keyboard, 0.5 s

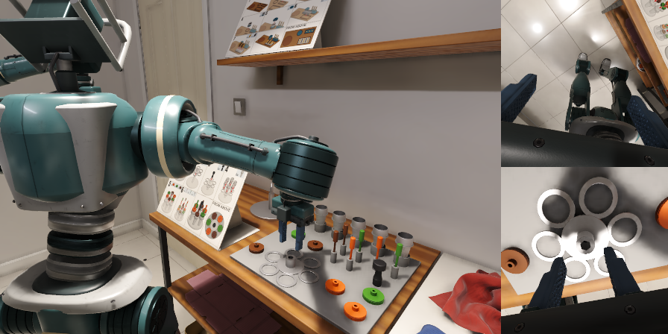R 109 420 698, -1 100 -1, 68 0 -73, 46. L -529 122 908, 0 100 0, 100 0 -8, 110. Base. Camera 511, 0 28 96, 100 1 0

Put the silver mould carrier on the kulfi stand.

R> d1 f48 s2 l1
